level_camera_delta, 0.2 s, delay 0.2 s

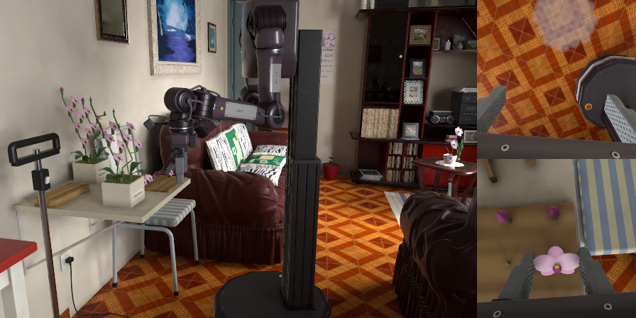R -347 502 1849, -49 87 11, 21 0 98, 47. L -161 290 1046, 0 100 0, -6 0 100, 110. Base. Camera 542, 0 23 97, 100 0 0

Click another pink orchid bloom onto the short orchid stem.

R499451480500500500494 L500500500500500500500
